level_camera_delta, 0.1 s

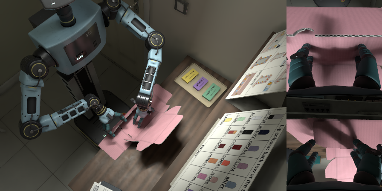R -159 1242 455, 52 79 -33, 58 -4 81, 91, tips 19 -54 131, 19 54 131, -19 53 131, -19 -53 131. L -13 1296 537, 0 100 -1, 65 1 76, 112, tips 19 66 132, 19 -66 131, -19 -66 131, -19 66 131. Base. Camera 2151, -1 89 46, 100 1 0

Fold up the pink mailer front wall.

R511510490508502507499t500501500i500499500m500500500r500500500 L500509502501501499489t500498501i500506503m500505501r500494502 B500500500
